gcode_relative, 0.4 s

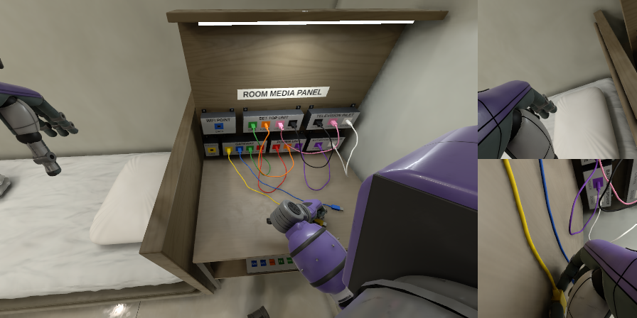R 213 -403 802, -53 -43 -73, 59 -80 5, 7, tips 17 30 106, 18 61 108, 6 44 74, -10 40 66. L 468 153 1187, 0 0 -100, -100 0 0, 96, tips 15 12 123, 21 -106 124, 4 -106 125, -13 -107 122. Base. Head -27 46. Camera 130 -36 1377, 62 -31 -72, -45 -89 0

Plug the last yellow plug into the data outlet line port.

T1 G91 G1 X0.0 Y0.0 Z0.0 A0.0 B0.0 C0.0 S0.0
T1 M100 (thumb) -0.3 5.1 -3.0
T1 M100 (index) 0.2 -5.5 -3.6
T1 M100 (middle) 0.0 -0.1 -1.5
T1 M100 (ring) 0.0 1.0 -1.2
